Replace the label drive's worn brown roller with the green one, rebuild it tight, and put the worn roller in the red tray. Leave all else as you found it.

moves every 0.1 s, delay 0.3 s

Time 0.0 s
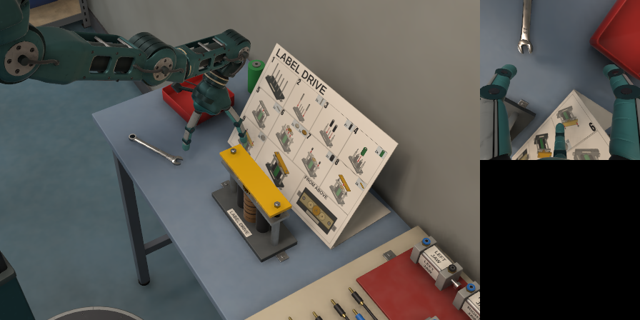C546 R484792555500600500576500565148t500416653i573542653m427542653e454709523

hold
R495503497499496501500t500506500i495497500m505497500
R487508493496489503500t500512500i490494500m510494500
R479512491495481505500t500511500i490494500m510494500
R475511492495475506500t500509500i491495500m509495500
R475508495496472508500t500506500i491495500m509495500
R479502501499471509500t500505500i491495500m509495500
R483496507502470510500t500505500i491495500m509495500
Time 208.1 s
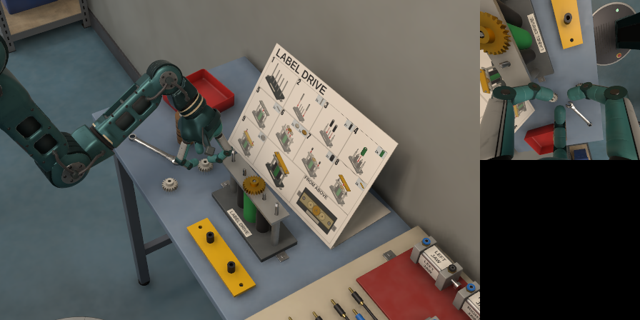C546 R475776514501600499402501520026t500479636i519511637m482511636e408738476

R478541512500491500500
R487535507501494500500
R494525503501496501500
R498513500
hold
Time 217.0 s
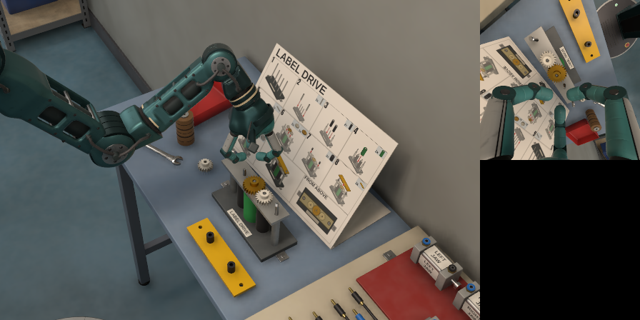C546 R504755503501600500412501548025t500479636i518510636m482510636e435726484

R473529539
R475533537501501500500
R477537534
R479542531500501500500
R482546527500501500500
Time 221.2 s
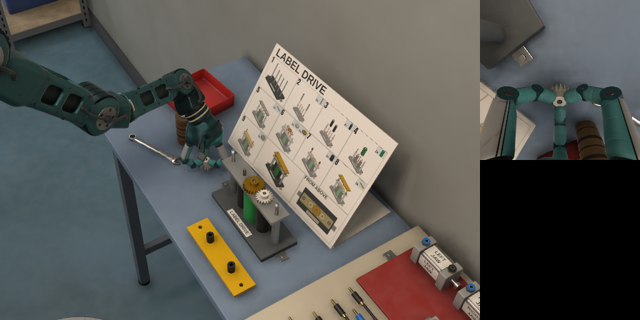C546 R479803540500600500414500551015t500484635i513508635m487508635e423726499

R516451479499497501500
R519454475499497501500
R522457471500497500500
R524462467500497500500
R527470462499497500500
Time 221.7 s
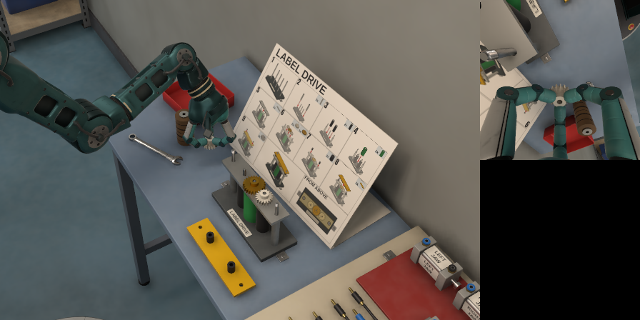C546 R485777531500600500411500546015t500484635i513508635m487508635e424728493

R529481460499497500500
R527497463500497500500
R522515471500498500500
R513525481
R506524491500499500500
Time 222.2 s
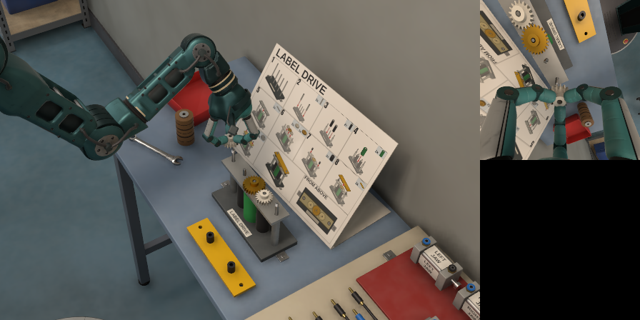C546 R499761513500600500409500542015t500484635i513508635m487508635e431727486

R501517498
R500508500
hold
hold
hold
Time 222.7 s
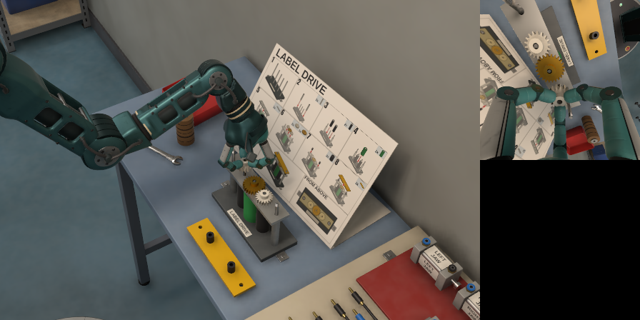C546 R504771506499600500408499540015t500484635i513508635m487508635e431729482

hold
R500501501
R499503501
R499504501
R499505500
R500506500
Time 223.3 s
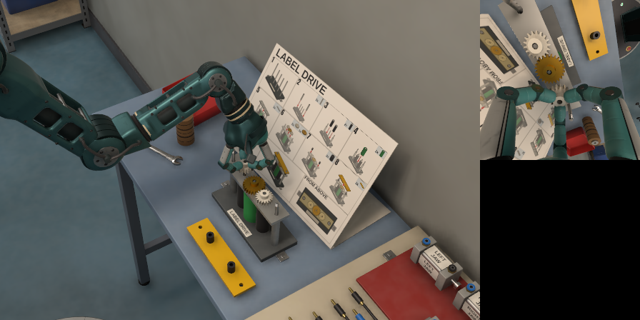C546 R504772506500600500408500540015t500484635i513508635m487508635e431729482

R500506500
R500505500
R500505500
R500506500
R500506500t500504498i494495496m506495495
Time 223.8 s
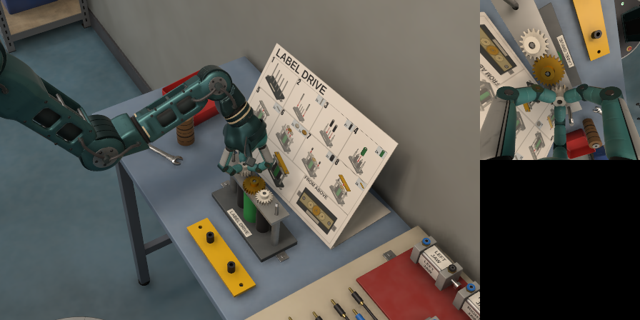C546 R503775506500600500408500540015t500484635i513508635m487508635e430729482

R500506500i494495496m506495495
R499505500i494495496m506495495
R499504500i494495496m506495495
Ri494495496m506495495
R500501500i494495496m506495495
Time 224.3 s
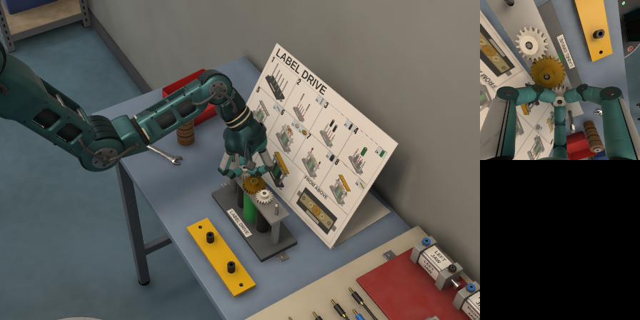C546 R504778506500600500408500540015t500484635i513508635m487508635e430729482

Ri494495496m506495495
Ri494495496m506495495
Rt500502499i497497498m503497498
Rt500500501i499500500m501500500
Rt500499500i501500500m499500500
Rt500498500i502501500m498501500
Rt500497500i502501500m498501500
Rt500497500i503502500m497502500
Rt500496500i504502500m496502500
Rt500496500
R500501500m497502500
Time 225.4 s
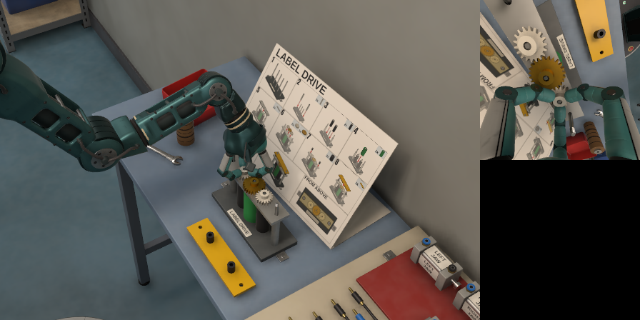C546 R503778506500600500408500540019t500482635i515509635m485509635e430729482

hold
R500495500
R500485500t500499501m500500501
R500478497t500500501i501500501
R499479491
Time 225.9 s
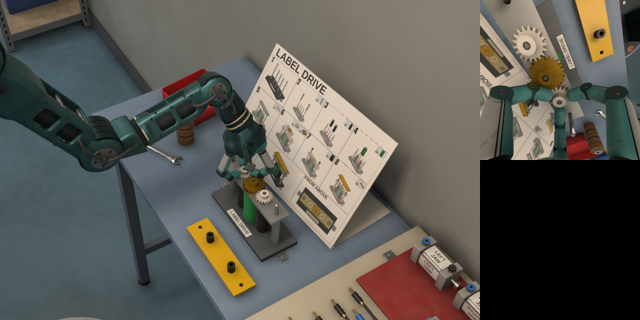C546 R503778506500600500408500540027t500478635i518511635m481511635e430729482

R497488480500501500500m500500501
R495499466499502500500
R493509456499502500500i500500501
R492516453500503500500t500500501
R492520454500503500500
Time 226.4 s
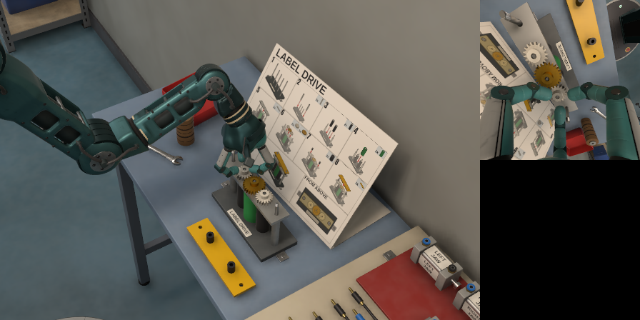C546 R502770498500600500409500541028t500478636i519511636m481511636e428731479

R493523455500503500500
R493526457500503500500
R493528459500503500500
R494529462
R495530467499502499500
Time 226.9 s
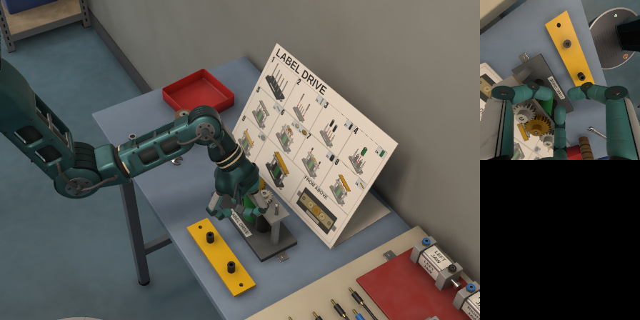C546 R498781474500600501411500545028t500478637i519511637m481511636e419736468

R496528475499502499500
R498522485
R499514494500501500500
R499506499
R500501500
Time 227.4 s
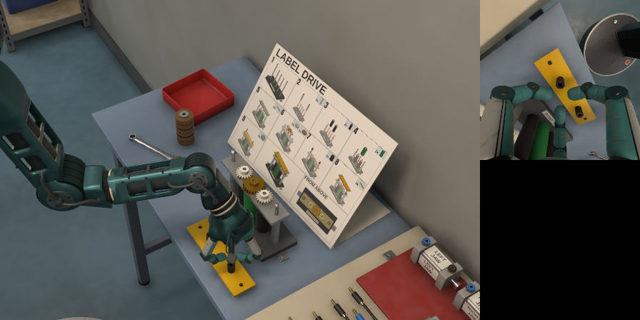C546 R496795459500600500412500548028t500478637i519511637m481511636e415737463

hold
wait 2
R500509500
R500517500
R500519501
R501516501
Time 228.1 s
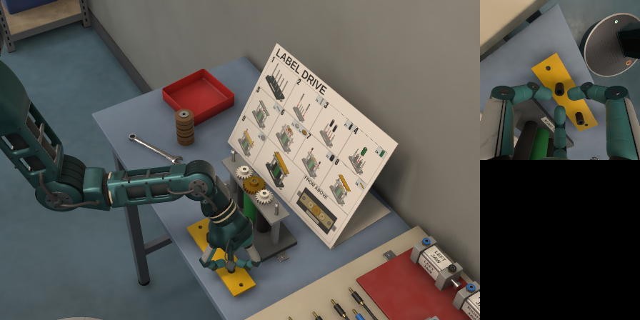C546 R496797459500600500413500549028t500478637i519511637m481511636e415737463

R501510500
hold
R500500500
hold
hold
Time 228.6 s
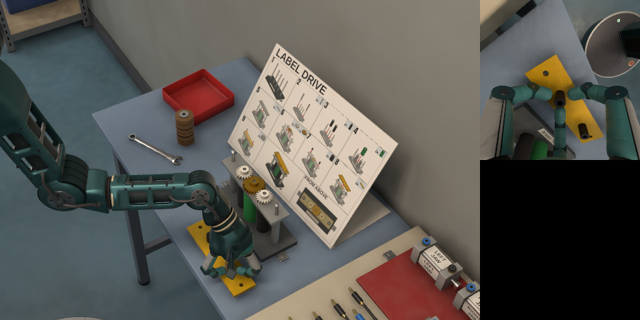C546 R496805459500600500413500549028t500478637i519511637m481511636e416737463

hold
Rt500505500i496497500m504497500
hold
Rt500505500i495497500m504497500
Rt500504500i495497500m504497500
Rt500504500i496497500m504497500
Rt500504500m504498500
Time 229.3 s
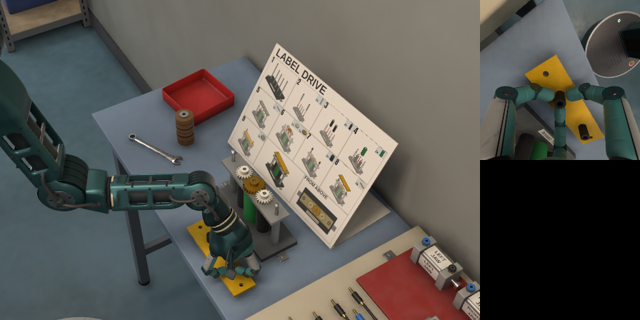C546 R496805459500600500413500549019t500482637i515509637m485509637e415737463

Rt500501499i498499498m502499498
Rt500503497i494497495m505497495
Rt500505495i491495493m509495493
hold
R500493500
R500480500
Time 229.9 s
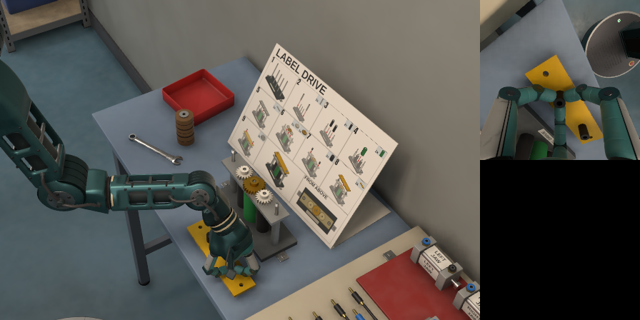C546 R496805459500600500413500549013t500485636i512507636m487508636e415737463

R503465502
R507455506
R514450510
R520451514
R526455519
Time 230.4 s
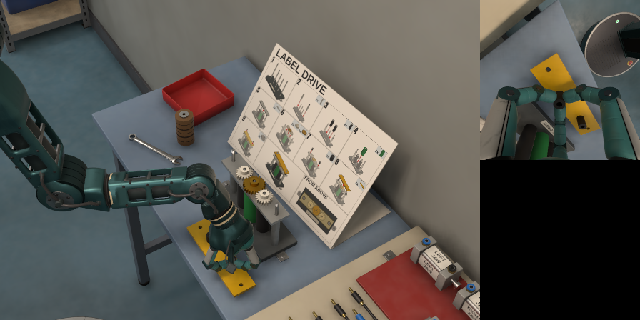C546 R497795459501600500413500549012t500485636i512507636m487507636e416737464

R531460523
R534466525
R535473526
R529484522
R521496515
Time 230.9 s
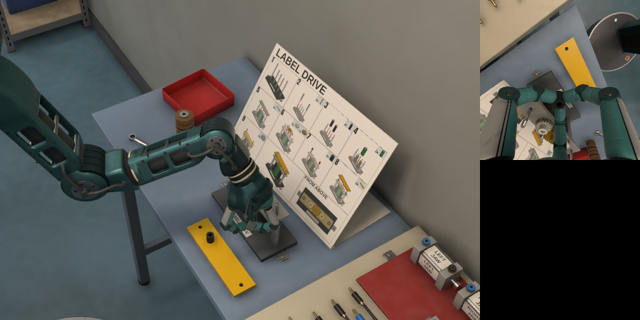C546 R509771469501600500413500549012t500485636i512507636m487507636e433730469

R511503509
R504502504
hold
hold
hold
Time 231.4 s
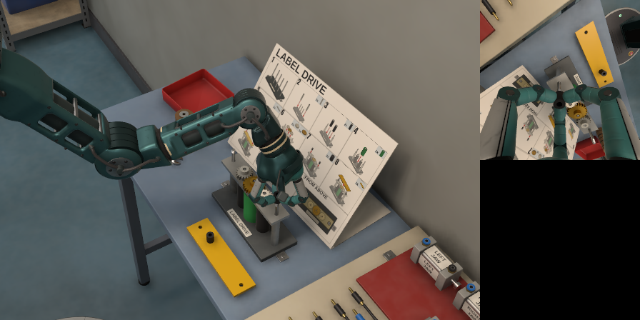C546 R521767477500600500413500549012t500485636i512507636m487507636e443724473

hold
R500502500
R499504500
R499505500
R499505500
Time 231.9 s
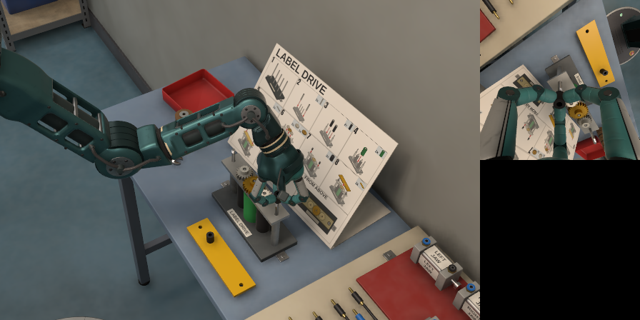C546 R521767477500600500413500549012t500485636i512507636m487507636e442724473

R500505500
R500505500
R500505500
R500505500
R500504499
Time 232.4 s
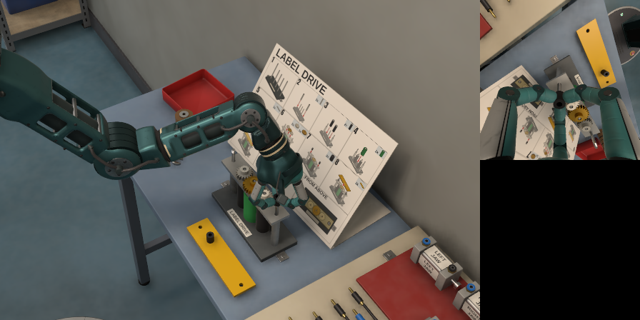C546 R521769477500600500413500549012t500485636i512507636m487507636e442724472

R500502499
hold
R500501501
hold
hold
hold
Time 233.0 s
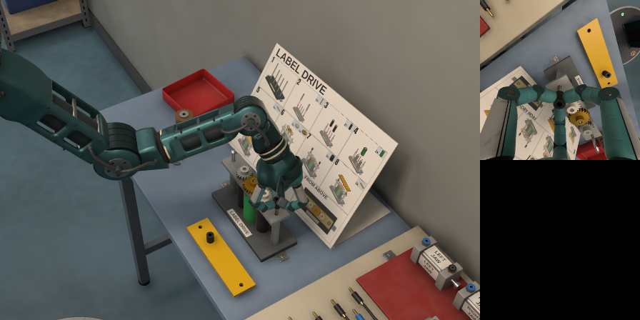C546 R521771477500600500413500549012t500485636i512507636m487507636e441724472

R499500499
R499501499
R500503500
R500505500
R500506500
R500506500
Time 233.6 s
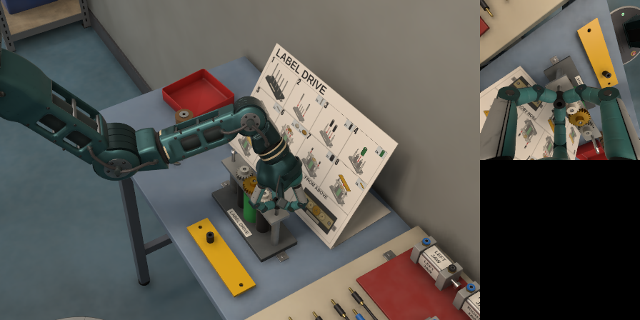C546 R521772477500600500413500549012t500485636i512507636m487507636e441725472

R500506500
R500505500
R500506500
R500506500
R499506500
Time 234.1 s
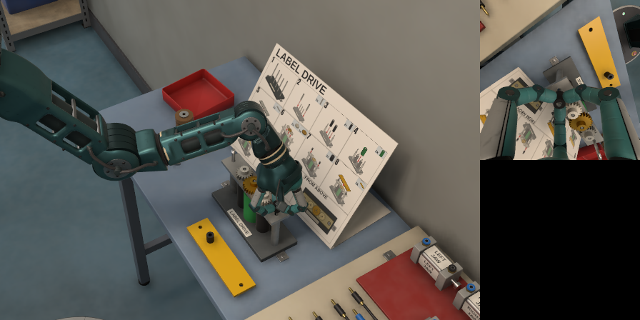C546 R521775477500600500413500549012t500485636i512507636m487507636e441725472

R500505500
R500506500
R500505500
hold
hold
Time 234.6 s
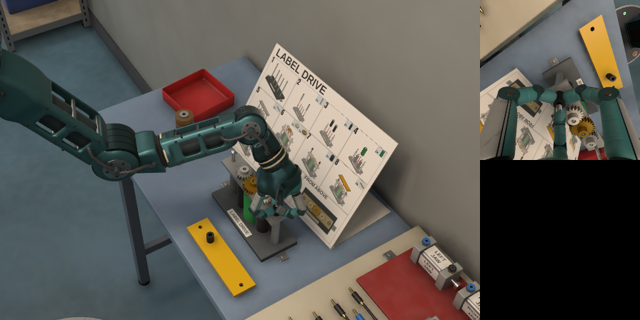C546 R521778477500600500413500549012t500485636i512507636m487507636e441725472

Rt500502498i495497497m505497496
Rt500501500i499499500m501499500
Rt500499500i501500500m499500500
Rt500498500i501501500m499501500
Rt500498500i502501500m498501500
Rt500497500i502501500m498501500
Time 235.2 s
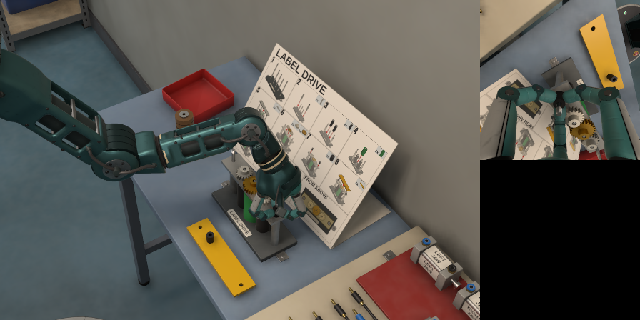C546 R521779477500600500413500549015t500484636i513507636m486508636e441725472

Rt500495500i506503500m495503500
hold
hold
hold
R500495500
R500484500
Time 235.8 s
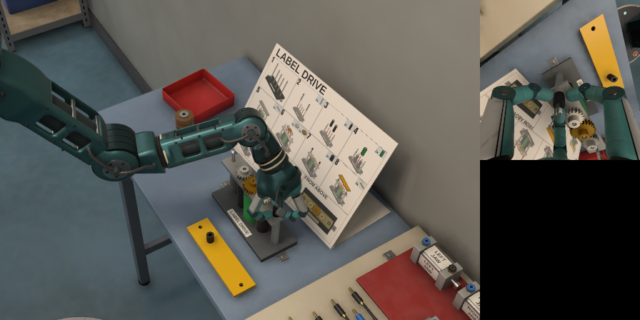C546 R521779477500600500413500549026t500478636i518510636m482511636e441725472

R496474500
R489470501
R478477501
R466493502
R458511503
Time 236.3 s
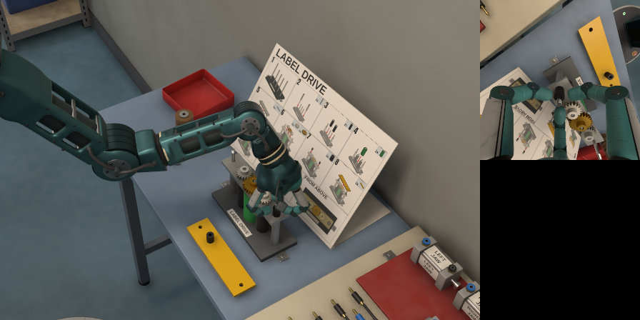C546 R520771477501600500413500549028t500478636i519511636m481511636e440726472

R456524503
R458532502
R461538502
R465540501
R470540501
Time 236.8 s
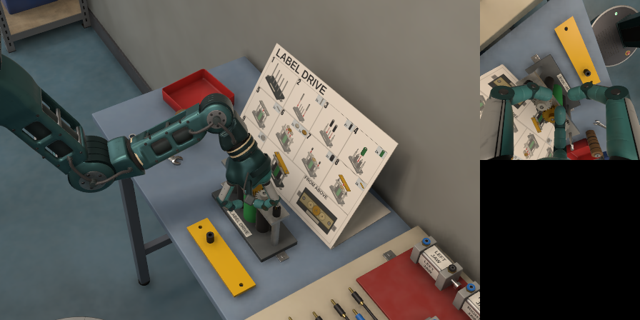C546 R501774478501600500413501549028t500478636i519511636m481511636e421735470

R477537501
R485530501
R493519501
R498509500
hold
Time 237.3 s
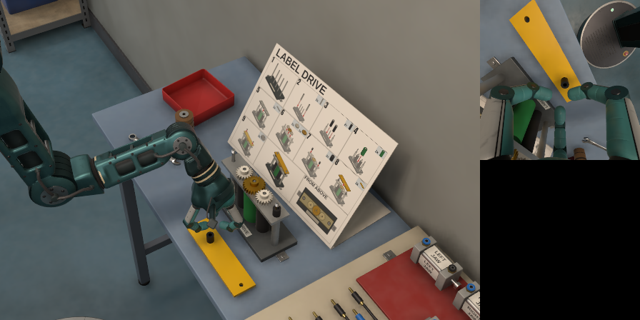C546 R485794479500600500413500549028t500478636i519511636m481511636e406739467

hold
hold
hold
R500509500
R501517500
R501519500
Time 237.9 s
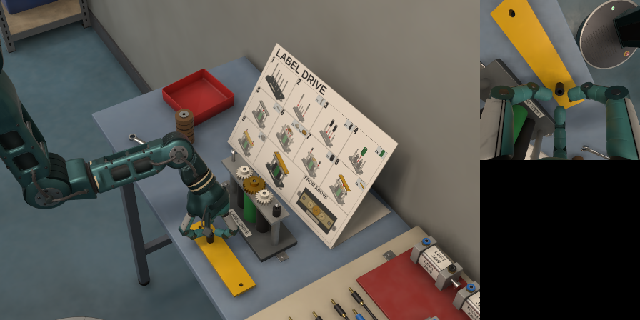C546 R484797479500600500413500549028t500478636i519511636m481511636e406739466

R500516501
R500510500
hold
R500500500
hold
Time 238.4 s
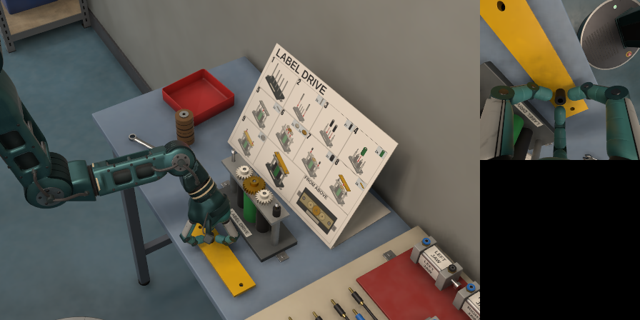C546 R484805479500600500413500549028t500478636i519511636m481511636e406739467

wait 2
Rt500505500i495497500m504497500
Ri492495500m509495500
Ri496498500m506497500
Rt500503501i496498500m504498500
Rt500503501i497498500m501500500
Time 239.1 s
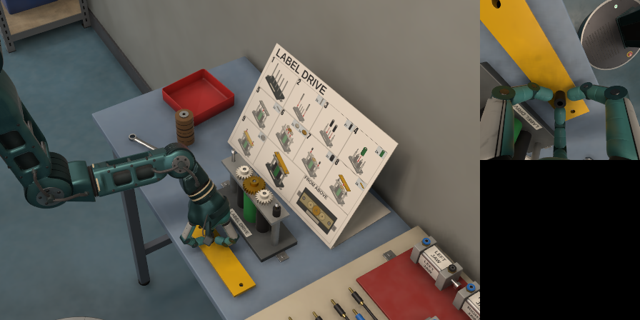C546 R484805479500600500413500549020t500481636i516509636m484509636e406739467

Rt500499500i499499499m501499499
Rt500501498i496498497m505497497
Rt500503496i493496494m508495494
R500494500t500505496i492496494m508495494
R500483501i493496495m507496495
R502470505t500502499i496498498m504497497
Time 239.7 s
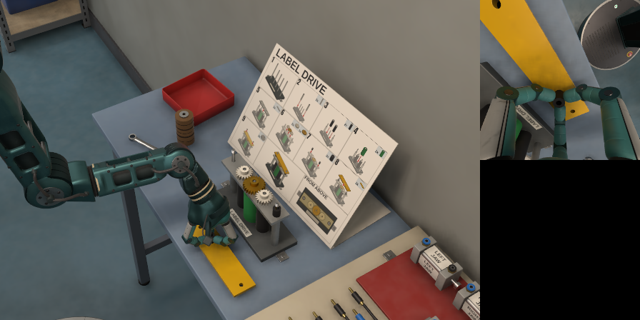C546 R484805479500600500413500549014t500483636i512507636m488507636e406739467

R504460511
R507455518i496497497m505497497
R509456525t500503498i495497496m506496496
R511460531t500504498i494496496
R513465535m507496495
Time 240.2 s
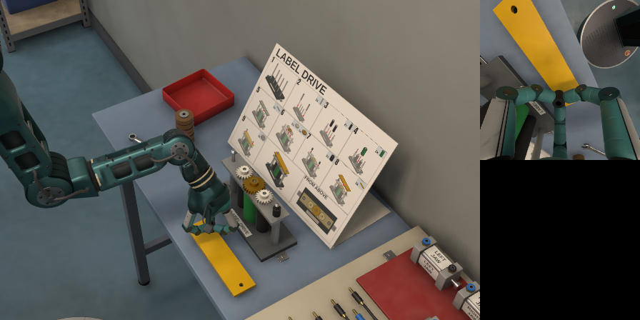C546 R485791482501600500413500549013t500483635i512507635m488507635e408739468

R514468538t500503498i495497497m506496496
R515471540t500502499i496498498m504497498
R514476541
R514482540m504497497
R512490533m504497497
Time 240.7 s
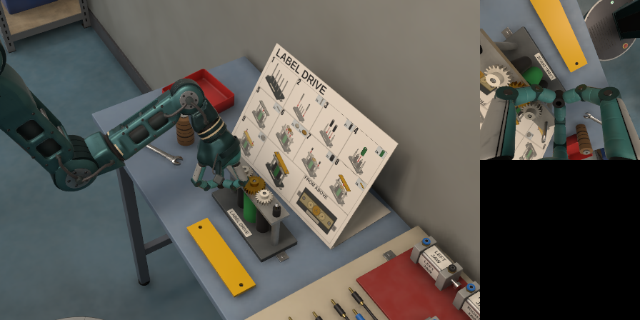C546 R491772499501600500413500549013t500483635i512507635m488507635e422733479

R508499523
R504503512
R502502504
hold
hold
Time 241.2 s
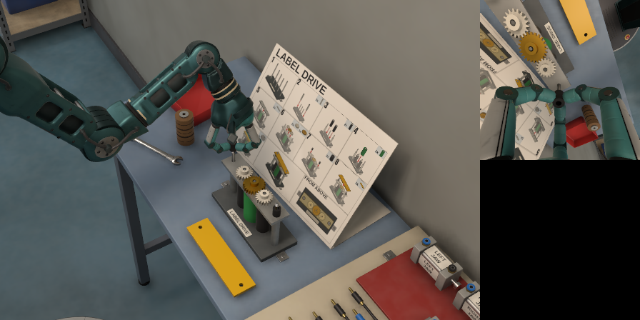C546 R497766516500600500413500549013t500483635i512507636m488507636e430727488

hold
hold
R499501500
R498503501m504496497
R498505501m504496497
R498505501m504496497
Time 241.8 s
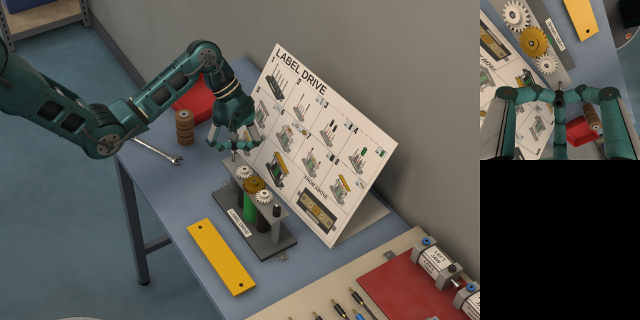C546 R497767517500600500413500549013t500483635i512507636m488507636e430727488

R499505501m504496497
R500505501i497497498m504496497
R500505500i497497498m504496497
R500505500i497497498m504496497
R500504499i497497498m504496497
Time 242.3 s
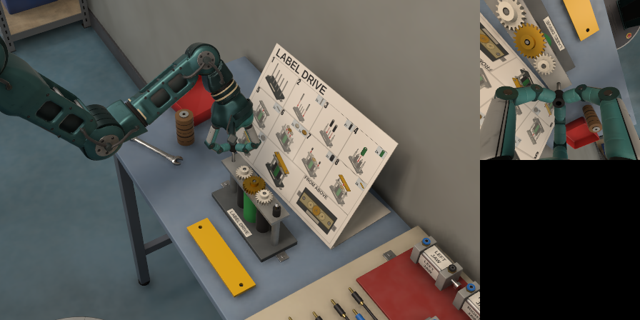C546 R497769517500600500413500549013t500483635i512507636m488507636e429728488

R500503499i497497498m504496497
Ri497497498m504496497
R500501501i497497498m504496497
Ri497497498m504496497
Ri497497498m504496497
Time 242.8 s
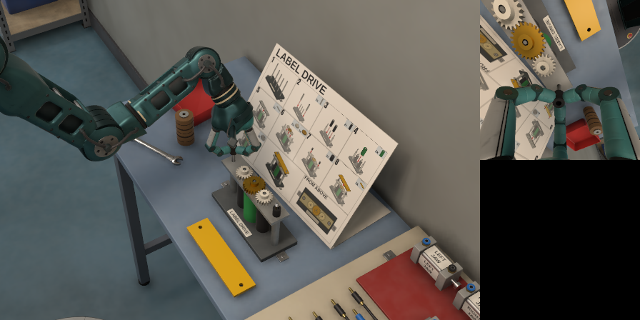C546 R497771517500600500413500549013t500483635i512507636m488507636e429728488

R501500500i497497498m504496497
R499500499i497497498m504496497
R499501499i497497498m504496497
R499503500i497497498m504496497
R500505500i497497497m504496496
R500506500i497497498m503496497
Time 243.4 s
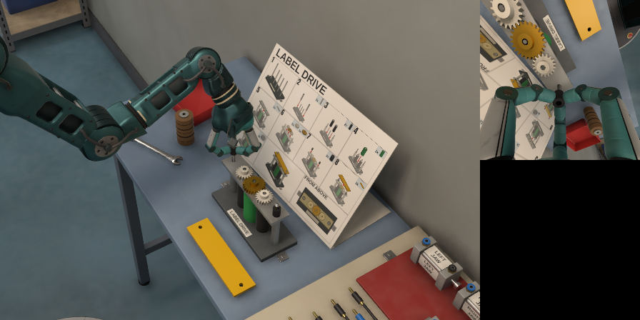C546 R497771517500600500413500549013t500483635i512507636m488507636e429728488

R500506500i497497498m503496497
R500506500t500503498i497497498m503496497
R500506500i497497498m503496497
R500505500i497497498m503496497
R500505500i497497498m503496497
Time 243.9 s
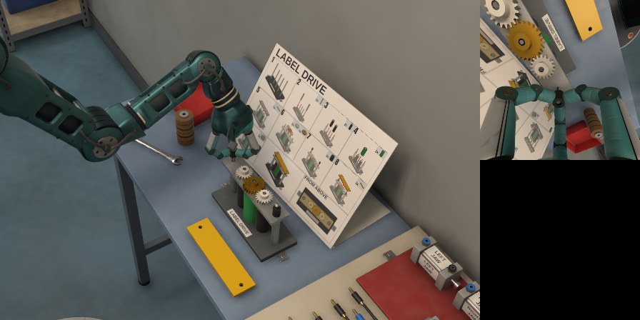C546 R497774517500600500413500549013t500483635i512507636m488507636e428728488

R500506500i497497498m503496497
R500506500i497497498m503495497
R500505500i497497498m503495497
R500504500i497496498m503495497
R500503500i497496498m503495497
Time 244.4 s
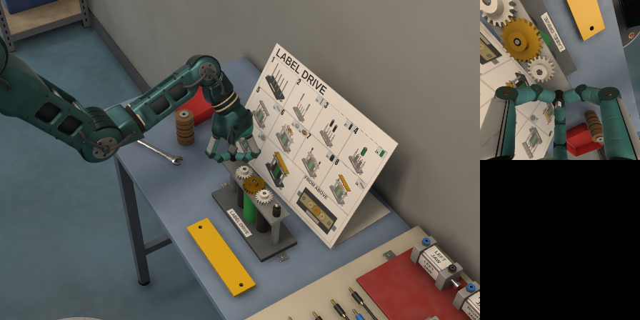C546 R497777517500600500413500549013t500483635i512507636m488507636e428729487

Ri497496498m503495497
Ri497496497m503495497
Ri497496497m503495497
Rt500502499i498498498m502497498
R500500500t500501500i500499500m500499500
